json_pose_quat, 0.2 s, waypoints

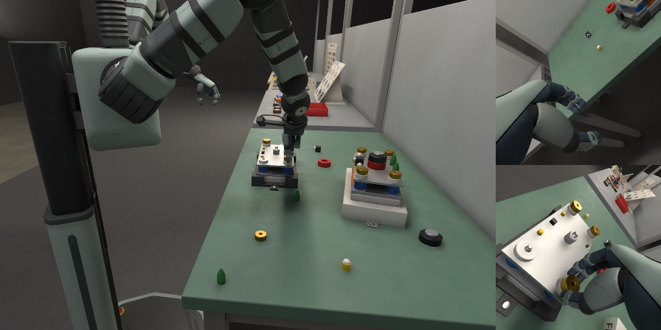R 475 -120 939, -1 0 -100, 53 85 0, 18, tips 12 24 104, 20 54 105, 5 55 105, -8 34 49. L 374 389 1016, 0 -1 -100, -94 34 -1, 37, tips 12 -15 105, 20 -64 105, 5 -64 105, -8 -34 55. Base. Camera 53 -863 1248, 34 86 -37, 93 -37 1
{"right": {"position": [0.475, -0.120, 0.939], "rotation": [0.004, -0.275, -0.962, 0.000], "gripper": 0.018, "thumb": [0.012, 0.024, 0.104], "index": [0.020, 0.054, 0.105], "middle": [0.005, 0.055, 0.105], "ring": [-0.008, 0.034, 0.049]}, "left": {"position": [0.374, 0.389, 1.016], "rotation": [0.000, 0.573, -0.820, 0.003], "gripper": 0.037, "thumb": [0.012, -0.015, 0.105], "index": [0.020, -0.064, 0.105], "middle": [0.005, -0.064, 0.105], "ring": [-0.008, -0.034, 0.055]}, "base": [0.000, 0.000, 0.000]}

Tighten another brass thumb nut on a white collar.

{"right": {"position": [0.474, -0.121, 0.940], "rotation": [0.001, -0.495, -0.869, 0.005], "gripper": 0.003, "thumb": [0.015, 0.038, 0.100], "index": [0.019, 0.045, 0.102], "middle": [0.005, 0.047, 0.102], "ring": [-0.008, 0.035, 0.048]}, "left": {"thumb": [0.012, -0.014, 0.105], "ring": [-0.008, -0.034, 0.054]}}
